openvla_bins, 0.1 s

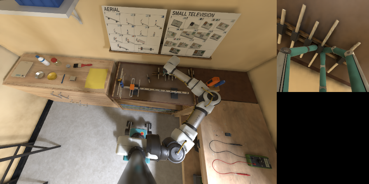R 294 -208 1037, 3 12 99, -99 -10 4, 12, tips 0 -25 199, 5 2 200, -5 3 200. Base. Camera 932, 0 -36 -93

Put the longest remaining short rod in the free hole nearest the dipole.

128 128 127 128 128 128 0 128 127 127 125 126 127 130 127 126 128 128 128
